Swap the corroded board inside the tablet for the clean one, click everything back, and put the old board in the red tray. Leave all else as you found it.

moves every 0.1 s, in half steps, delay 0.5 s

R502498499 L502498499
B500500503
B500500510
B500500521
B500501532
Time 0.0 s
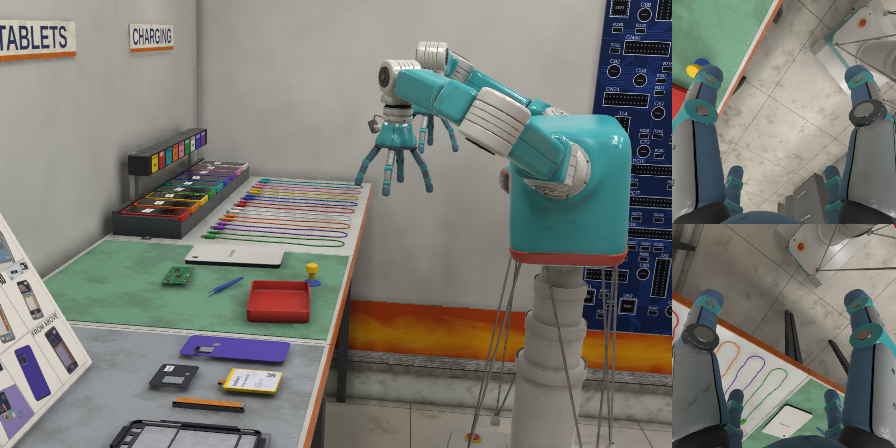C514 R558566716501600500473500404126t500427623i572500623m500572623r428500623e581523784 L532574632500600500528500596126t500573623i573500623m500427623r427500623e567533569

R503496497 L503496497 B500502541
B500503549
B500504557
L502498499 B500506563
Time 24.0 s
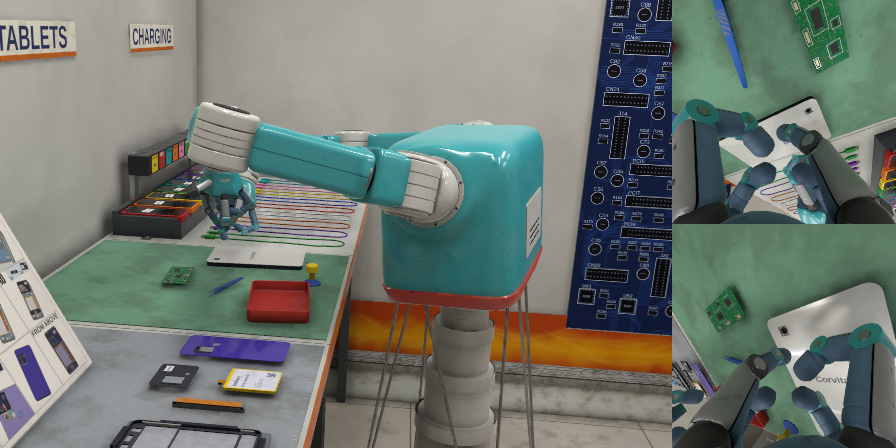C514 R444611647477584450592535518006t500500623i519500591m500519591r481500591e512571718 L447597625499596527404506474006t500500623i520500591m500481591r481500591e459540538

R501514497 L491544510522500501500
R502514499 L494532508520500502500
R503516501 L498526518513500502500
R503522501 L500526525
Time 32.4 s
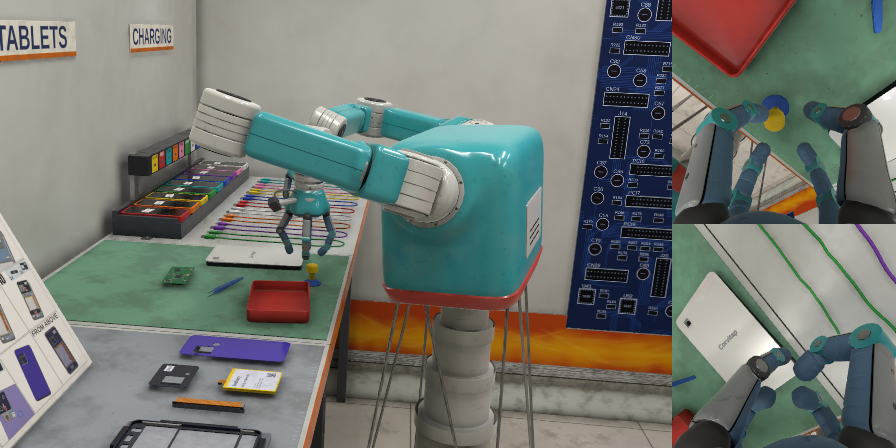C514 R479601673466594501594534496006t500500624i519500591m500519591r481500591e525552739 L492606616500600502400500503044t500530623i527500623m500473624r473500623e457535553

L502508499i511500504m500489504r489500504
L501530496
L499538496t500498501i500500502m500500502r500500502e494522506
L499530498t500496501i497500501m500504501r503500501e496514506
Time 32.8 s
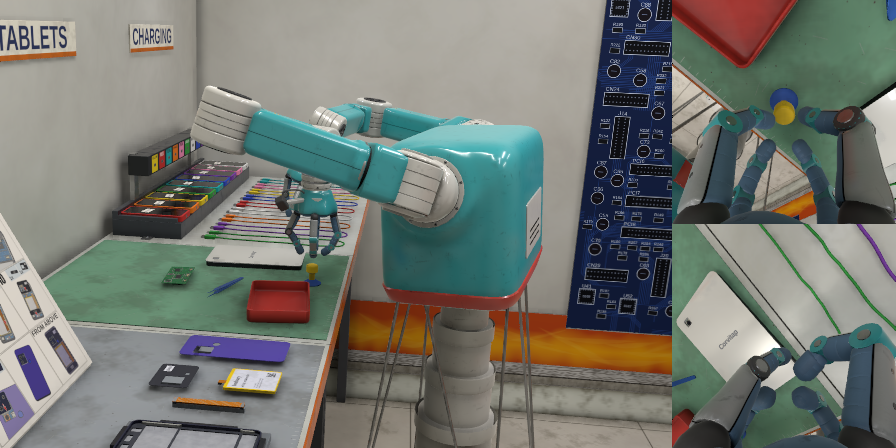C514 R479601673466594501594534496006t500500624i519500591m500519591r481500591e525552739 L494606616500600500400500504022t500521621i515500619m500486619r485500619e457535555

L502518499t500495500m500505500
L502510499t500495500i495500500m500505500r505500500
Lt500494500i495500500m500506500r505500500
Li494500500r506500500
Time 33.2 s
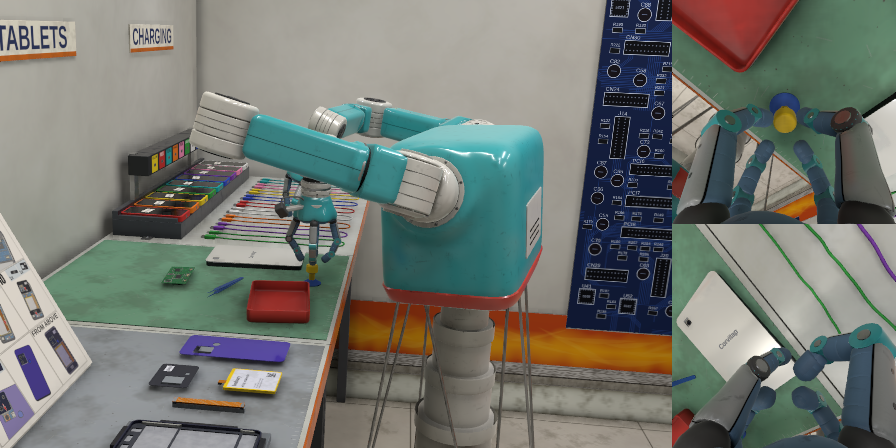C514 R479601673466594501594534496006t500500624i519500591m500519591r481500591e525552739 L494611615500600500400500504034t500525623i523500623m500477623r477500623e456538555

Lt500500499i497500500m500501500r501500500
Lt500486492i479500488m500521487r521500488
L502488499t500473481i463500470m500537469r537500470
L502470499t500466471i457500453m500544452r544500453
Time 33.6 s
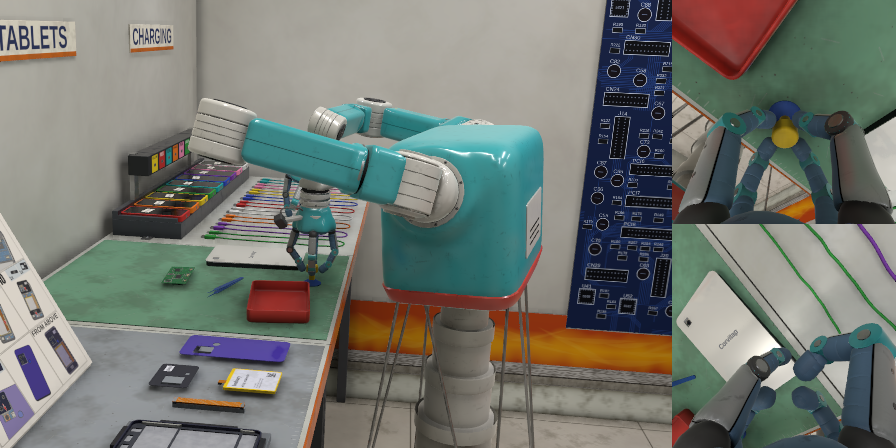C514 R479601673466594501594534496006t500500624i519500591m500519591r481500591e525552739 L493614615500600500400500504022t500518623i518500623m500483624r482500623e456540556

L502466499t500467472i458500455m500543455r543500455
L502480499t500468473i459500456m500541456r542500456
Lt500470475i460500459m500540458r541500458
Li461500460m500539460
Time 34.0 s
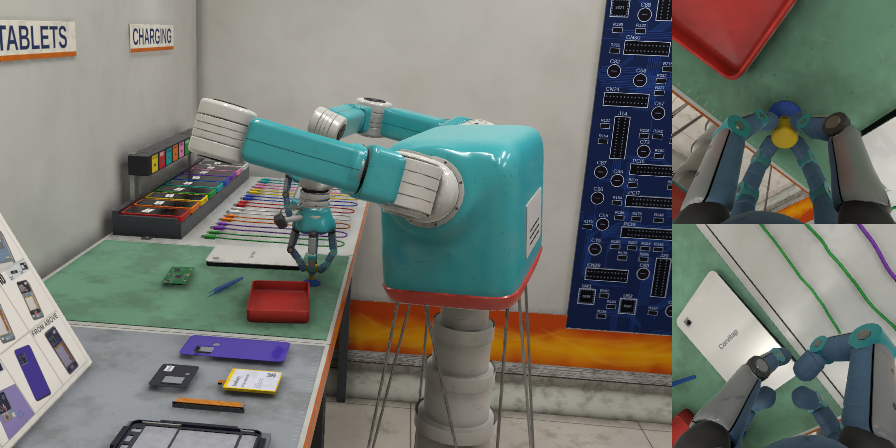C514 R479601673466594501594534496006t500500624i519500591m500519591r481500591e525552739 L494614615500600500400500504017t500516622i515500623m500485623r485500623e456539556

hold
L493492509
L476482529
L459478552500502500500
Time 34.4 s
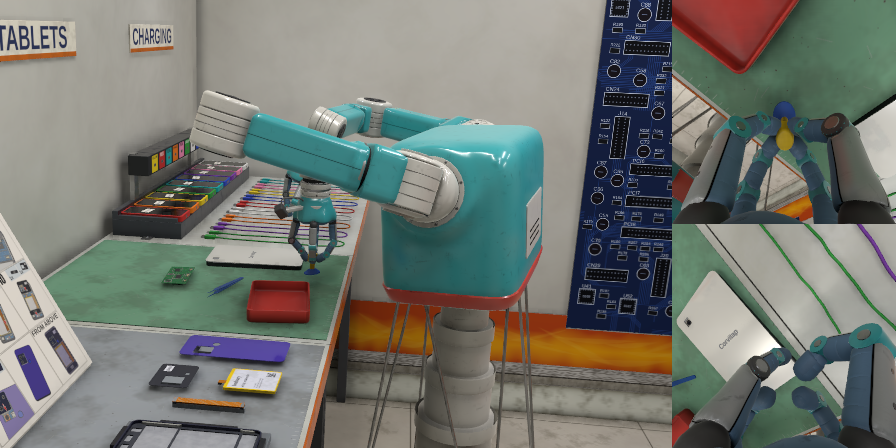C514 R479601673466594501594534496006t500500624i519500591m500519591r481500591e525552739 L493609615500600500400500504011t500513620i512500621m500489621r487500621e457537555

L444486570
L436494577
L434498580
L434498580
L434496580
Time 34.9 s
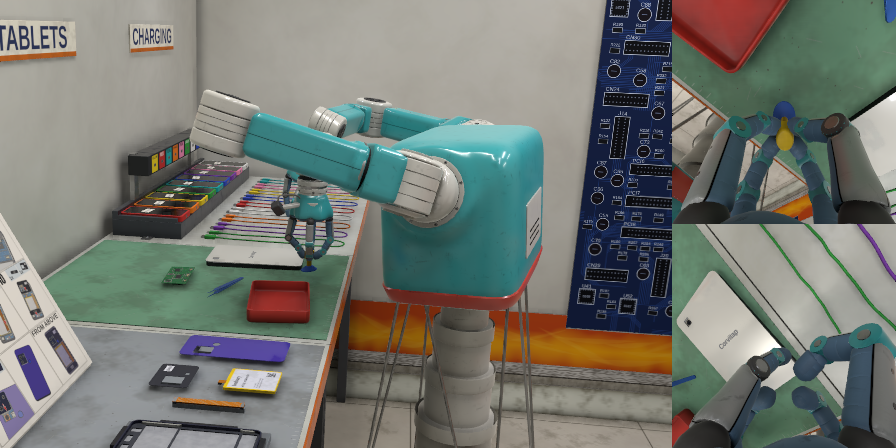C514 R479601673466594501594534496006t500500624i519500591m500519591r481500591e525552739 L490607620500600500400500504011t500513620i512500621m500489621r487500621e457536558

L441496569
L455498554
L471498533
L490496514
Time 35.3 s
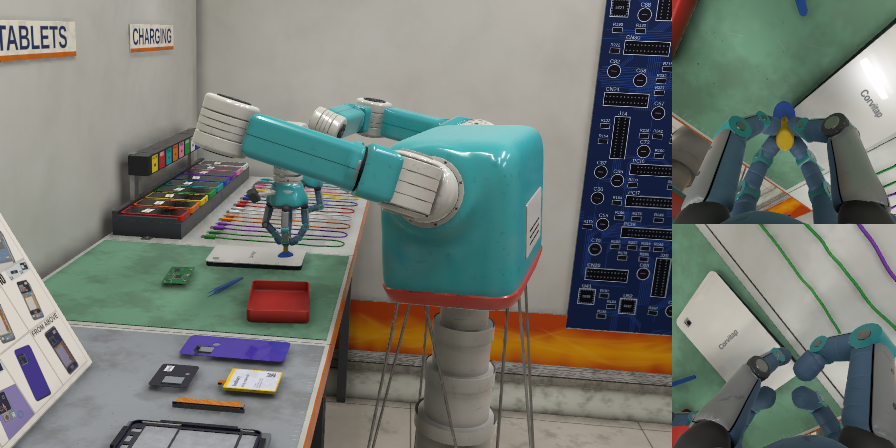C514 R479601673466594501594534496006t500500624i519500591m500519591r481500591e525552739 L476606637501600500400501505011t500513620i512500621m500489621r487500621e456540570

hold
L502496499
hold
hold
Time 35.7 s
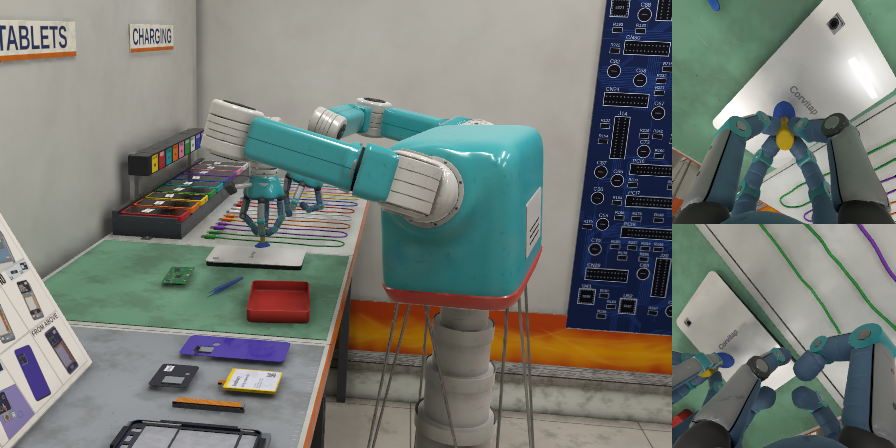C514 R479601673466594501594534496006t500500624i519500591m500519591r481500591e525552739 L464606652500600500400500505011t500513620i512500621m500489621r487500621e458543580

L499514498501502502500
L499530496503504503500
L499528496503504501500
L499518498e499502498
L502514499e501500502
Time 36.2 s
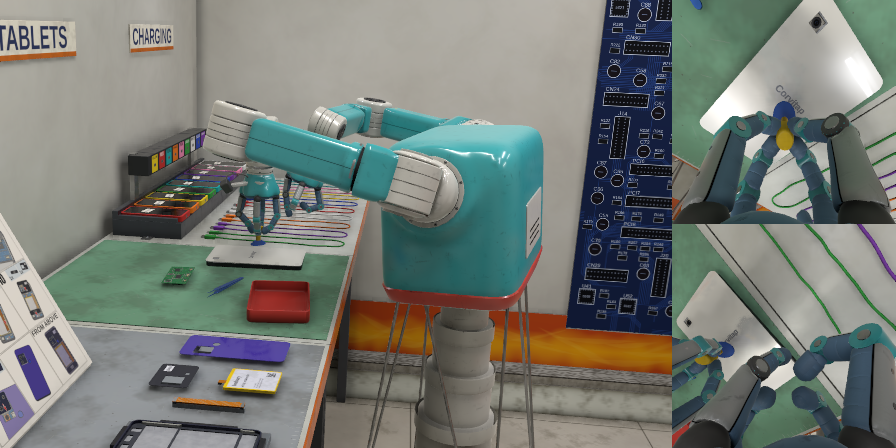C514 R479601673466594501594534496006t500500624i519500591m500519591r481500591e525552739 L463606653500600500400500505011t500513620i512500621m500489621r487500621e458543580

L503508501e499508503
L502496499e500502500
L502484499
L504472499t500471476i461501460r540501457
